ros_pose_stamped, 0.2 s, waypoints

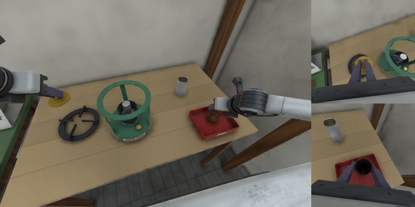R 448 -401 93, 51 -21 -83, -37 -93 1, 61. L 522 256 271, 57 -8 -82, -15 -99 -1, 14. Base. Head -13 50. Camera 145 -17 585, 63 -14 -77, -22 -98 0
right_pose: {position: {x: 0.4475, y: -0.4013, z: 0.0927}, orientation: {x: 0.940, y: -0.181, z: 0.282, w: 0.058}}
right_gripper: {position: 0.0607}
left_pose: {position: {x: 0.5221, y: 0.2561, z: 0.2706}, orientation: {x: 0.951, y: -0.074, z: 0.299, w: 0.018}}
left_gripper: {position: 0.0143}
base: {forward: 0.0000, left: 0.0000, turn_left: 0.000}
head: {pan: -0.223, tilt: 0.873}

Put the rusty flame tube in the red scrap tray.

right_pose: {position: {x: 0.4475, y: -0.4013, z: 0.0917}, orientation: {x: 0.941, y: -0.182, z: 0.281, w: 0.058}}
right_gripper: {position: 0.0849}
left_pose: {position: {x: 0.5221, y: 0.2560, z: 0.2708}, orientation: {x: 0.951, y: -0.074, z: 0.299, w: 0.018}}
left_gripper: {position: 0.0000}
head: {pan: -0.221, tilt: 0.871}
